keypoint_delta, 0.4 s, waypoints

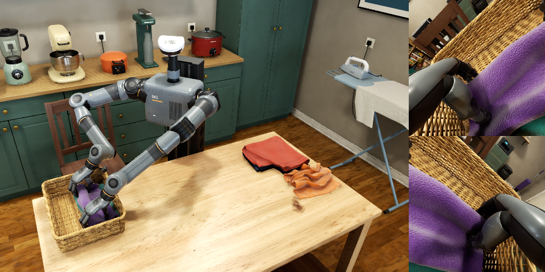R -554 1119 1258, -3 100 -1, -87 -3 -50, 36, tips 17 22 124, 26 74 124, 6 75 125, -15 70 121. L -441 1120 1076, -2 100 -1, 87 2 50, 74, tips 17 -1 123, 28 -92 125, 6 -92 125, -17 -92 121. Base. Camera 1915, 2 53 85, 100 -3 0

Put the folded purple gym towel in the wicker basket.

R498467498527500513479500486t499484501i501511500m500511500r498516500 L499467497487500494510500507t500491500i500505500m500505500r500508500 B500500500
